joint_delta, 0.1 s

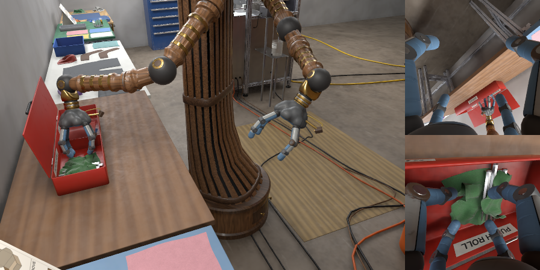R joints 100 51 77 67 -29 -96 -76, -330 -808 908, 27 -28 -92, -1 -96 29, 82, tips 0 -51 179, 51 0 179, 0 51 179, -51 0 179. L joints -49 60 -34 27 65 -75 -170, 406 -547 990, -44 -40 -81, 69 -72 -2, 160, tips 0 89 179, 90 0 179, 0 -90 179, -90 0 179. Torso joints 529. Base. Camera 643 -1505 1599, -41 76 -51, 89 46 -3

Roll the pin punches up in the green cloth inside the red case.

R510499503488507503497499t500499500i500500499m500500500r500500499 L500501500499500500499499t500500500i501500499m500501500r500500499 B500500500
